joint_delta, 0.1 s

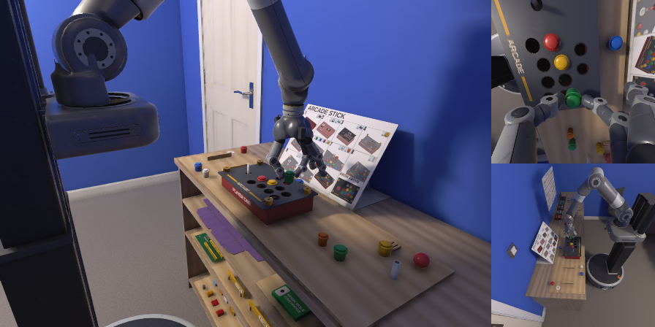R joints -4 41 -13 114 12 31 -18, 542 -63 132, 1 0 -100, 97 -23 1, 28, tips 0 -26 175, 30 99 175, 0 25 177, -30 99 175. Torso joints 870. Base. Camera -5 -688 477, 49 79 -36, 85 -53 1

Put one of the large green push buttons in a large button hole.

R487502511521508477509485t500508498i500498501m500487496r500498501 B500500500
